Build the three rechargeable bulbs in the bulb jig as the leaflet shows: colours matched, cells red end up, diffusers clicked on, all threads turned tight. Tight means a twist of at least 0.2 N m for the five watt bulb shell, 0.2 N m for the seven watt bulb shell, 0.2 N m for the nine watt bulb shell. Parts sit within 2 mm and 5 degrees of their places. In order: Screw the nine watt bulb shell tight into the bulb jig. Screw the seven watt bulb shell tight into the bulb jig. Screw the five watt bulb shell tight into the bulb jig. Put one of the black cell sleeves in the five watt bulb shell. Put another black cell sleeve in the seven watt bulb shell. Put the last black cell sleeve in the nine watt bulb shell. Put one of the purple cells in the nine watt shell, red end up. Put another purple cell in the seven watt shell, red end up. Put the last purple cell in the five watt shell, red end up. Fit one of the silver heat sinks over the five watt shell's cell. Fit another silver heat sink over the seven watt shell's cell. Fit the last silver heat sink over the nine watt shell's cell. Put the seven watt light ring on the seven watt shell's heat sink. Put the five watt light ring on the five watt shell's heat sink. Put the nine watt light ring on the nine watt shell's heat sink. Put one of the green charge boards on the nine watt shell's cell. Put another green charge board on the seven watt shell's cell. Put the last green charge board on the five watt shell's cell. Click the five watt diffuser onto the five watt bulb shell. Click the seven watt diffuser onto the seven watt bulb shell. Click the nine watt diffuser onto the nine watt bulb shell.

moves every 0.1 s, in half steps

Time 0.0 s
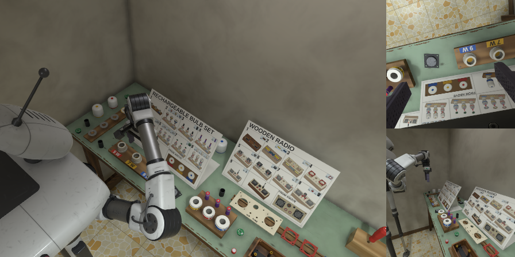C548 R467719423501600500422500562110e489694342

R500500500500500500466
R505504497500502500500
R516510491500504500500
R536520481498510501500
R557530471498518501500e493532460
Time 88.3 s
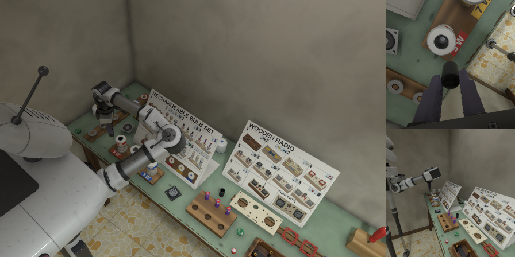C548 R425755476500600501510501400022e494700421

R603490447498508501500e552516391
R601500450499508498500e545524395
R583512460499506498500
R561520469500506500500
R534526483500504500500
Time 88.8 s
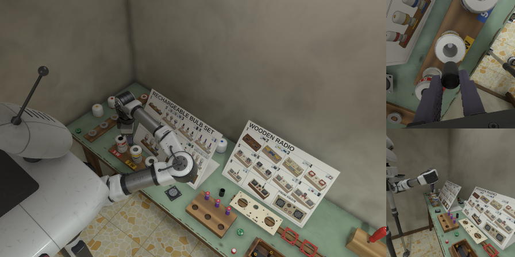C548 R447757465500600501503501400022e504706395

R514528492
R503518498
hold
hold
R508506502
R515514503
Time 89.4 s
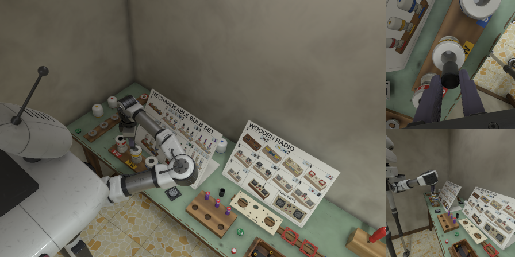C548 R449760464500600500503500400022e505708393

R514520501
R509524499
R503530501
R500536500
R500536500
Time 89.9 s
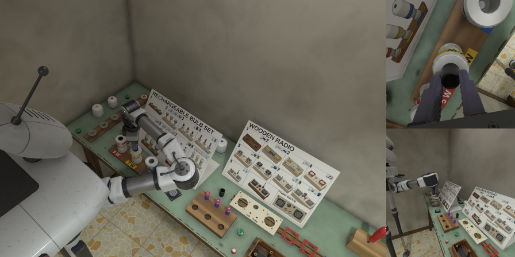C548 R451768464500600500503500400022e506711392

R500530500
R500516500
hold
R500500500
hold
R500500500500500500511
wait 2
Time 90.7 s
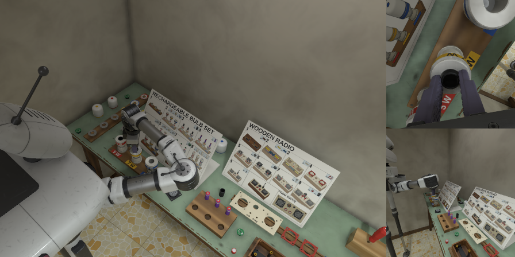C548 R451772464500600500503500400022e506713393

hold
hold
hold
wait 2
R500486500500500500504
R505470497e499492494
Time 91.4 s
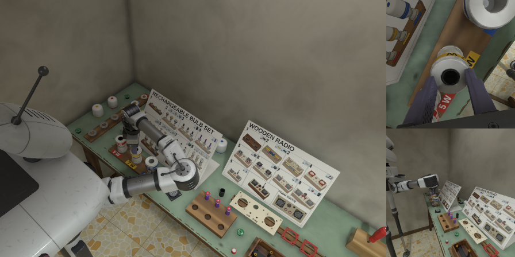C548 R451771464500600500503500400037e506712392

R524456490e501492474
R549454481e500492453
R580468467e504504424
R605486457e503516406
R618494452e498522402
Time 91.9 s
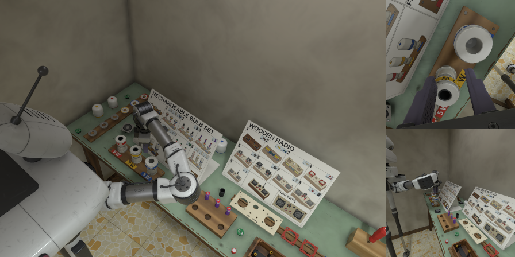C548 R465762459500600500503500400037e507713376

R619496449e493522409
R620496451e490524420
R621496450
R621496450e482500438
R621494450e479476448
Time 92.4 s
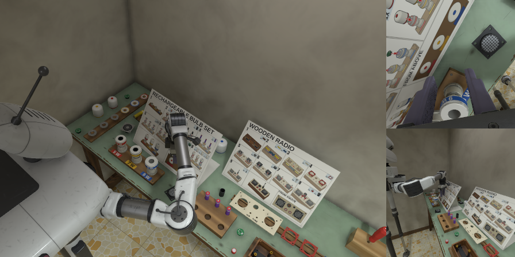C548 R501760444499600500503500400037e504718355

R621494450e482482457
R621494450
R621496450
R621500450
R614518454
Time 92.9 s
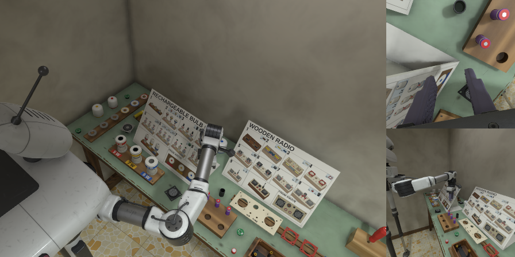C548 R534759430499600501503501400037e501716347

R601542459
R574568473
R546582484
R520570495
R504546500499500498500
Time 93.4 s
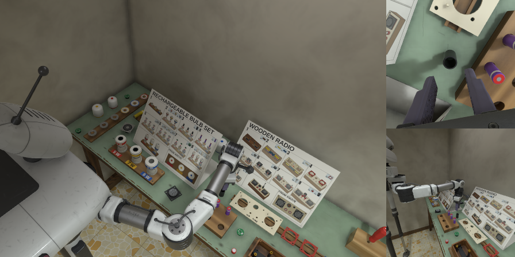C548 R551775423499600500503501400037e502725347

R501522502
hold
hold
hold
R498508501
R500518500
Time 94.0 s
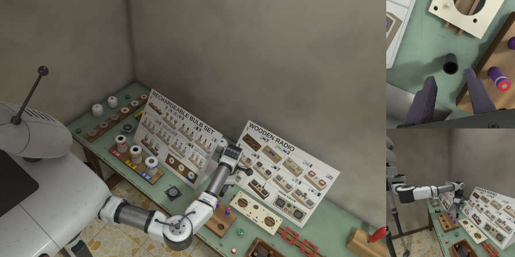C548 R552779423500600500503500400037e502726347

R500532500
R500542500
R500536500
R500524500
R500512500
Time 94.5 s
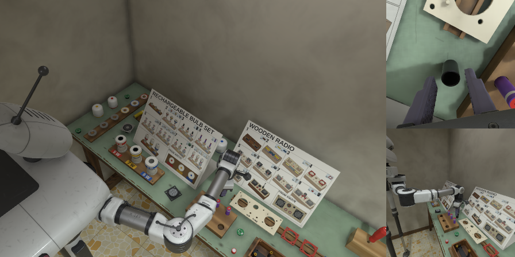C548 R552787423500600500502500400037e502730347

hold
R500500500
R500500500500500500463
hold
hold
hold
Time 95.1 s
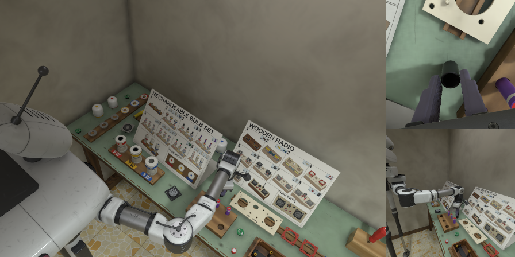C548 R552788423500600500502500400023e502731347

hold
hold
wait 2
R500484500
R500464500
R495434503e498472501
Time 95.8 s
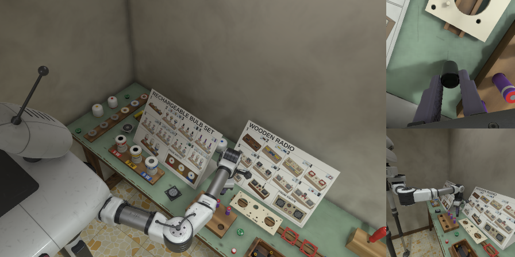C548 R552782423500600500502500400022e502729347

R487408505e498464501
R467394510e496450500
R445394516
R416416526
R395440534
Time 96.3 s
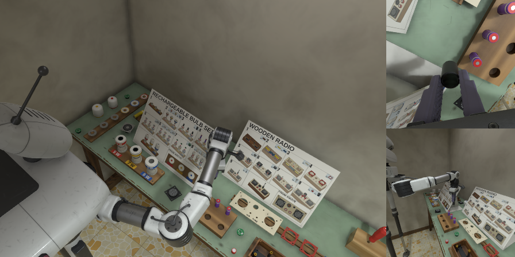C548 R536757428501600500503500400022e500716346

R382468537
R378486537
R374496539
R374500539
R374502539e509492527
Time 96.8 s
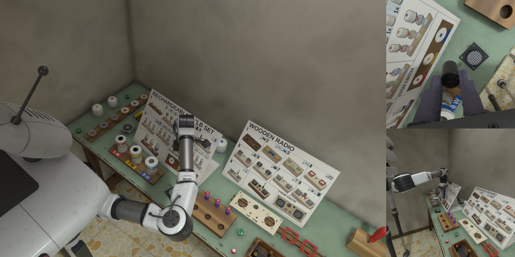C548 R506754437501600500503500400022e500710348

R373500540
R374500539
R379502539
R395508534
R417516525
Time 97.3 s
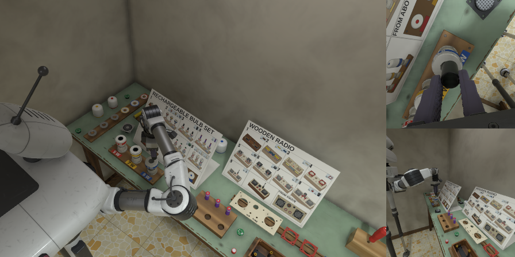C548 R472755447501600499503499400022e502704361

R451526515
R479528508
R495520503
hold
R500500500
hold
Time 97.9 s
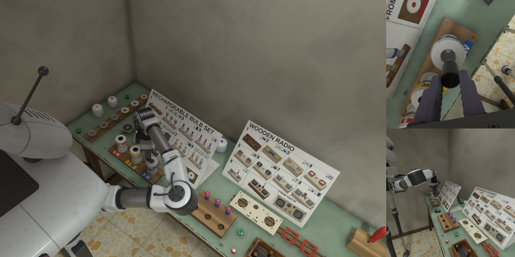C548 R467760449500600500503500400022e503704366

hold
R510508501
R519514501
R516520500
R507524500
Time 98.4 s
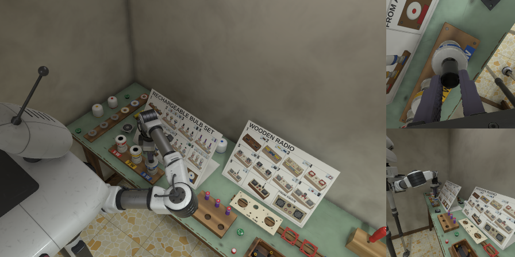C548 R470763449500600500503500400022e504706365

R501530502
R500536500
R497546499500500500500
R498540501e506522503
R497518499e505516501
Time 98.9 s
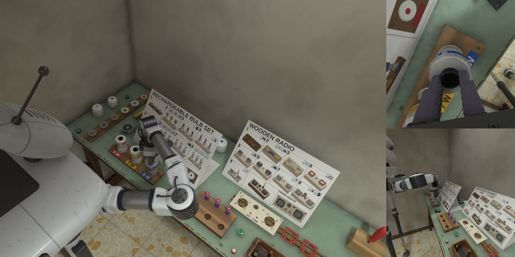C548 R471772449500600500503500400022e505710365

hold
hold
hold
R500500500501500502511
hold
hold
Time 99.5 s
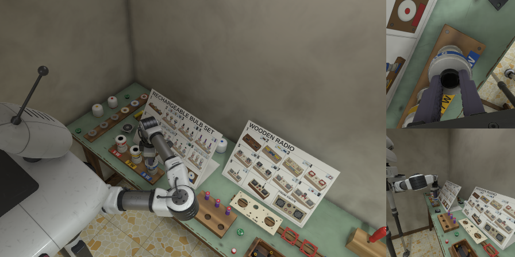C548 R471772449500600500503500400022e505711365

hold
hold
hold
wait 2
R500484500
R505468497
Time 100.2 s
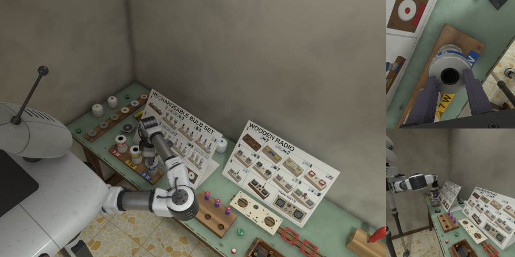C548 R470771449500600500503500400033e505710365

R522458487
R545458474
R573472455
R597490441
R609500434e476530419
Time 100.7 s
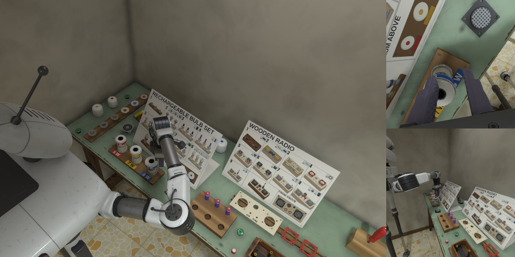C548 R486763439500600501503501400033e500710350

R611502433e475530429
R611502433e475524441
R613502432e476518451
R613502432e479514461
R613502432e485516470
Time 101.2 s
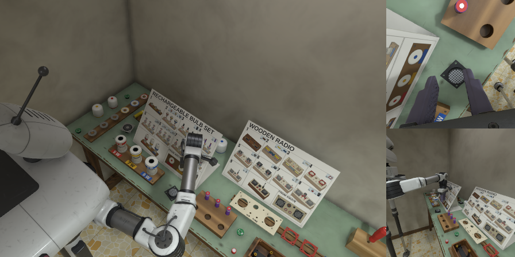C548 R516763421499600501503501400033e494717334

R612502434
R614502433
R614502433
R606506436
R586526449
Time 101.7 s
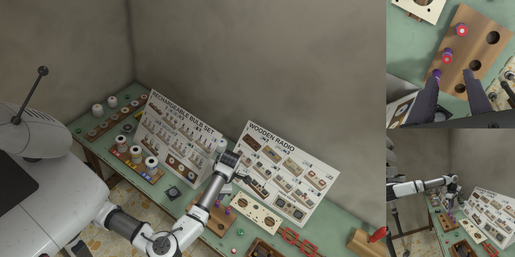C548 R544763404499600501503501400033e493719331

R562544464
R534546483
R511538496
R503522501499500498500
hold
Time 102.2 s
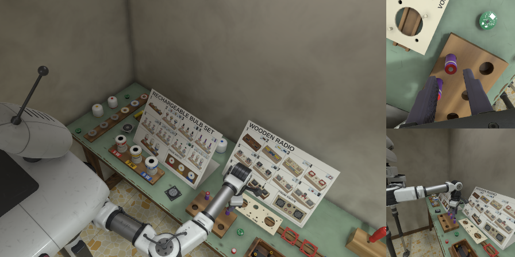C548 R555773397500600501502501400033e494724332

hold
hold
R501510502
R501524502
R500538500
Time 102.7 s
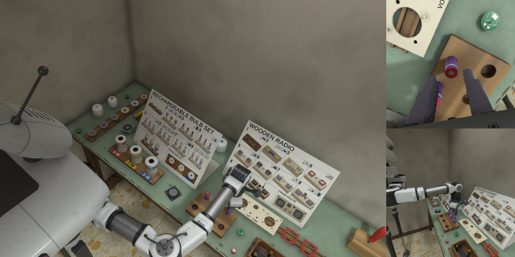C548 R555776397500600500502500400033e494725332

R502542499
R500538500
R500528500
R500516500
hold
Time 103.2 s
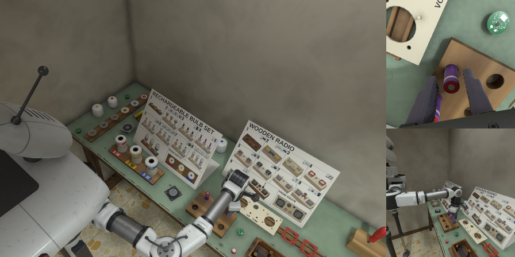C548 R556784397500600500502500400033e494729331

hold
R500500500500500500467
hold
hold
hold
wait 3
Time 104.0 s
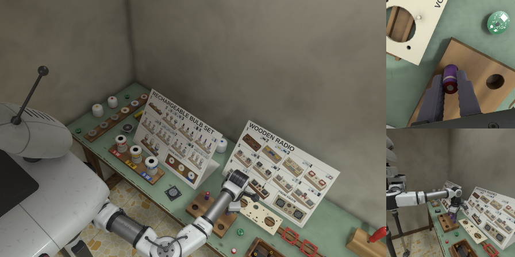C548 R556784397500600500502500400017e494729331

hold
R500484500
R500464500
R498432501
R495406503e499456505
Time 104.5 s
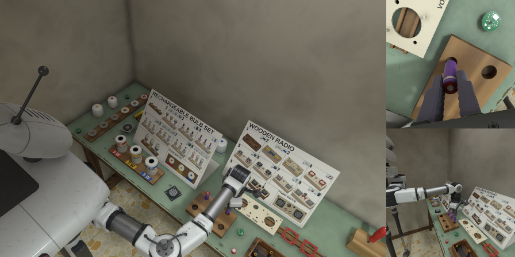C548 R555773397500600500502500400017e494725331

R476392514e496450505
R454394529e494444506
R426416543e485428502
R405448556e483438498
R393476563e489462502
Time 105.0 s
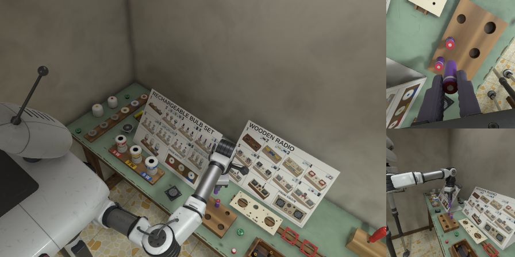C548 R537752408501600500503500400017e491709332

R388492566e497480506
R386500567e503486512
R386500567e508484521
R384500568e518494531
R385500569e524496541
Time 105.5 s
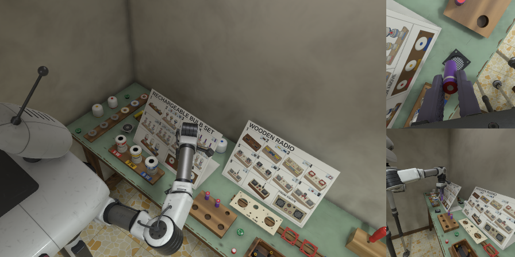C548 R506751426501600500503500400017e492705336

R387500568e523486551
R387500568e522474561
R386500567e522472573
R390502565e525484583
R405508556e527502582
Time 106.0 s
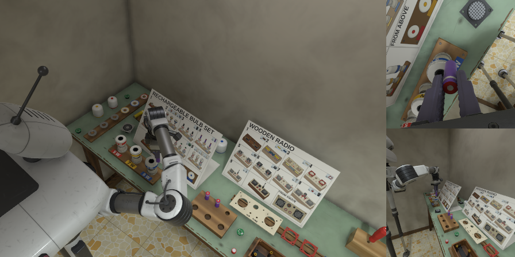C548 R476752444501600500503500400017e498699354

R425514546e530524575
R454524529e523530551
R479528512e513522522
R495518503
R500506500
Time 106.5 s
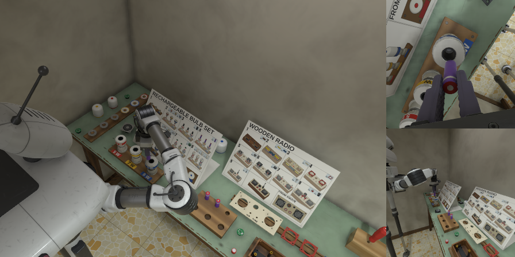C548 R468757449500600500503500400017e503703366

hold
R500500500
hold
R507506500
R514514501
R514518501
R510520501
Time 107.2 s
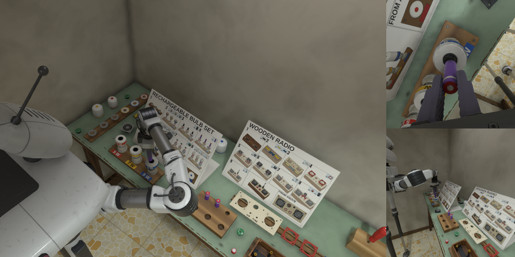C548 R470760449500600500503500400017e503705365

R505524501
R502528499
R500534500
R499538498
R500534500
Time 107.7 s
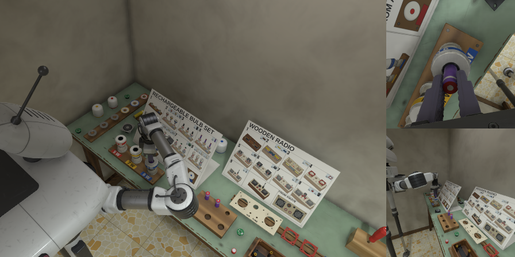C548 R471768449500600500503500400017e504708365

R500526500
R500514500
hold
R500502500
hold
R500502500500500500510
hold
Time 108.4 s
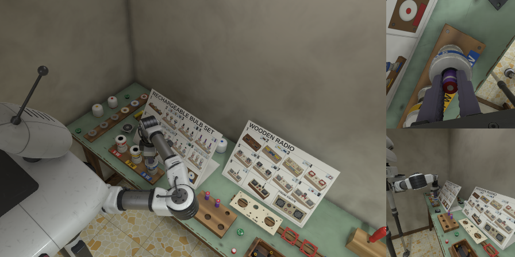C548 R471771449500600500502500400017e505710365

hold
hold
hold
hold
R500486500
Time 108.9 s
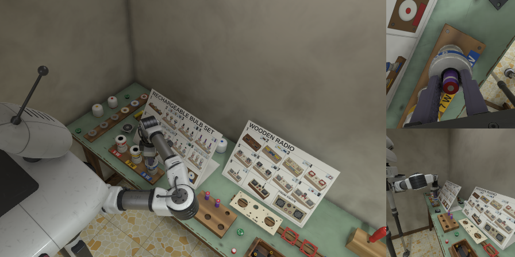C548 R470771449500600500503500400027e505710365

R502470499500500500505
R507450496
R516442491
R541458478e490498464
R567482463e489516442
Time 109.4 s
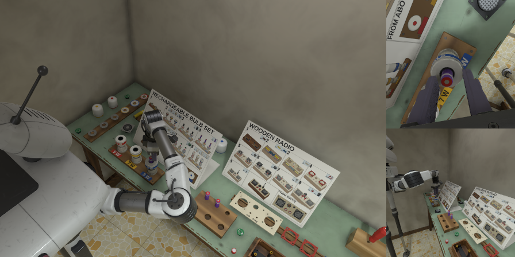C548 R477760445500600500503500400032e503706360

R588498448e484526426
R602504440e481530423
R608506439
R607506437
R607506437
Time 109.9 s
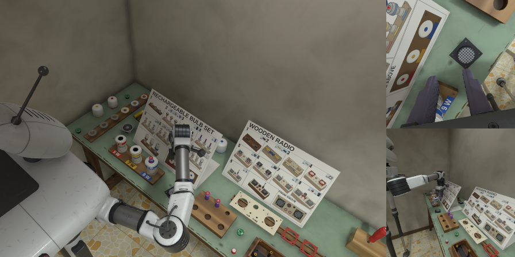C548 R505761429499600500503500400032e497714341

R609508436
R610508438
R610508438
R608508439e494516485
R602512440e498516492
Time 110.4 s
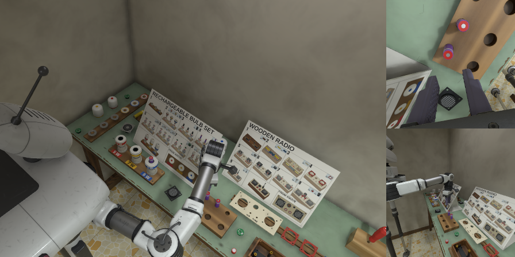C548 R534763412499600501503501400032e494718333

R579532453e503524498
R555548470
R530548487
R511536496
R503518501
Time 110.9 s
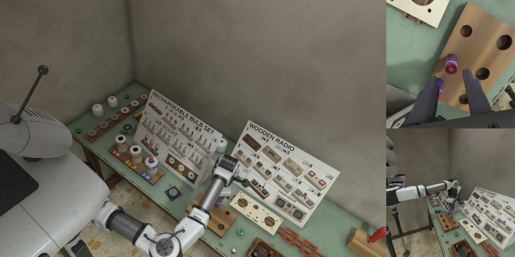C548 R545773406500600500502500400032e494724332

R500506500
hold
hold
R500510500
R500522500
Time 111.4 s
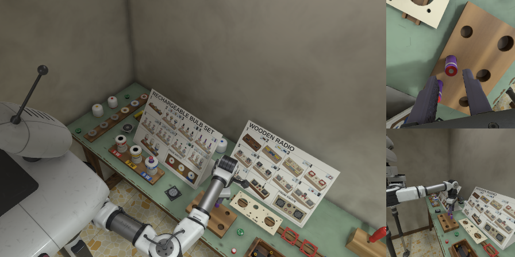C548 R545774406500600500502500400032e494725332

R500536500
R500544500
R500540500e500526500
R500530500e499520498
R500514500e499510498
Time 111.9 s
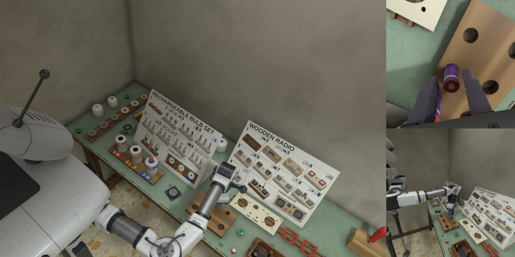C548 R545784406500600500502500400032e494731331

R500502500e499500498
Re499500498
R500500500500500500468
hold
hold
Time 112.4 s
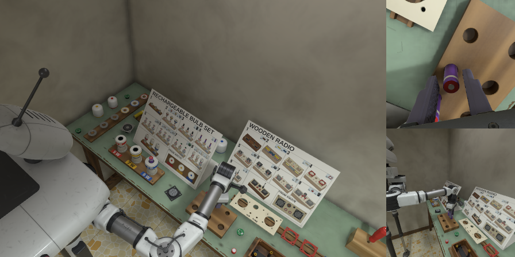C548 R545784406500600500502500400032e494731331

hold
hold
hold
hold
hold
R500486500
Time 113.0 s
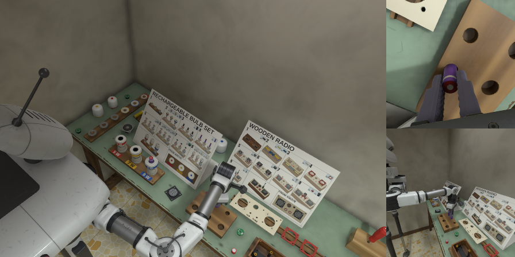C548 R545784406500600500502500400017e494731331

R500466500
R500436500
R495410503
R480394514
R460392526e495432512
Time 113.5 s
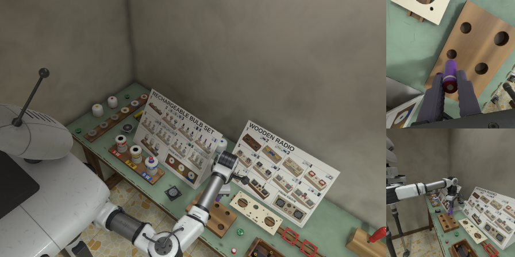C548 R544768406500600501502501400017e493721332

R430416543e490426511
R408444556e491440512
R396472563e498464517
R392490565e506478522
R391498566e512484528
